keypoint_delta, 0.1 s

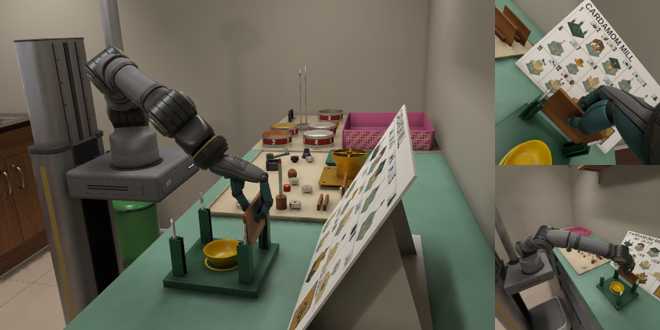R -4 291 675, 10 99 -1, 95 -10 -28, 0, tips 13 33 104, 20 44 105, 6 44 105. Base. Camera 1203, -2 29 96, 100 6 0

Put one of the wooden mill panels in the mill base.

R500528500501500501501500501t506537475i494477486m497480487 B500500500
